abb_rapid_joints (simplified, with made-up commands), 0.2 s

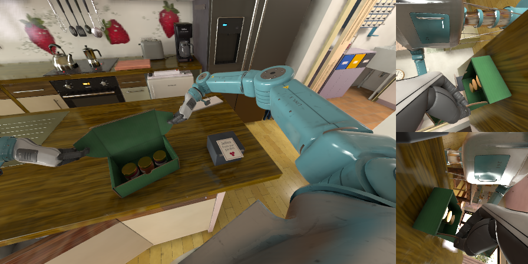R joints 95 38 -114 55 -12 77 13, 553 -188 161, 46 65 -61, -82 57 0, 0, tips 13 39 124, 17 52 124, 4 56 125. L joints 63 29 -41 61 110 -90 -140, 551 143 162, 46 -64 -61, 81 58 0, 0, tips 13 -39 124, 17 -51 124, 5 -56 125. Torso joints 473. Base. Head -32 43. Camera 97 -44 521, 63 -39 -68, -52 -85 0
T_ROB_R: MoveAbsJ [95.5,37.9,-114.3,54.8,-11.6,77.5,12.9], v10, fine, tool0;
T_ROB_R: g_MoveTo 0.0;
T_ROB_R: Set_thumb [13.2,38.9,123.5];
T_ROB_R: Set_index [17.0,51.6,124.1];
T_ROB_R: Set_middle [4.2,56.1,124.7];
T_ROB_L: MoveAbsJ [62.7,29.4,-40.5,61.0,110.4,-90.4,-139.8], v10, fine, tool0;
T_ROB_L: g_MoveTo 0.0;
T_ROB_L: Set_thumb [13.3,-38.8,123.9];
T_ROB_L: Set_index [17.1,-51.3,124.1];
T_ROB_L: Set_middle [4.6,-55.8,125.2];
Set_torso [473.2];
Set_base [0.0,0.0,0.0];
Set_head [-31.6,42.6];

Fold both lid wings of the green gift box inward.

T_ROB_R: MoveAbsJ [97.8,47.1,-115.3,72.6,-11.1,61.4,15.5], v400, fine, tool0;
T_ROB_R: Set_thumb [17.6,61.3,113.8];
T_ROB_R: Set_index [19.5,37.0,117.5];
T_ROB_R: Set_middle [4.9,48.2,120.8];
T_ROB_L: MoveAbsJ [53.9,35.7,-37.3,78.3,109.0,-78.3,-130.6], v400, fine, tool0;
T_ROB_L: Set_thumb [17.9,-61.8,114.2];
T_ROB_L: Set_index [19.4,-37.0,117.4];
T_ROB_L: Set_middle [4.9,-46.6,120.8];
Set_torso [472.4];
Set_base [-0.1,-0.2,0.0];
